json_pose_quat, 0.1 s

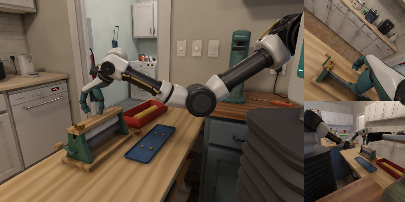R 666 -256 993, 1 1 -100, 93 -36 1, 44, tips 14 17 124, 24 76 125, 7 77 125, -10 40 66, -21 39 59. Base. Camera 425 432 1243, 2 -96 -29, -100 -2 0
{"arm": {"position": [0.666, -0.256, 0.993], "rotation": [0.000, -0.823, -0.568, -0.008], "gripper": 0.044, "thumb": [0.014, 0.017, 0.124], "index": [0.024, 0.076, 0.125], "middle": [0.007, 0.077, 0.125], "ring": [-0.010, 0.040, 0.066], "little": [-0.021, 0.039, 0.059]}, "base": [0.000, 0.000, 0.000]}

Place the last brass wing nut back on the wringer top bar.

{"arm": {"position": [0.627, -0.298, 0.991], "rotation": [-0.001, -0.861, -0.509, -0.002], "thumb": [0.014, 0.018, 0.124], "index": [0.023, 0.076, 0.125]}}
